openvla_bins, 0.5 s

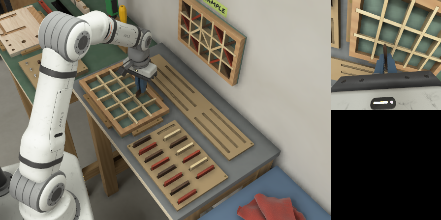R -87 -79 1389, 0 67 75, -85 -40 35, 7. Camera 1049, 0 -66 -75

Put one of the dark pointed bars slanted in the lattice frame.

78 72 182 128 98 92 0
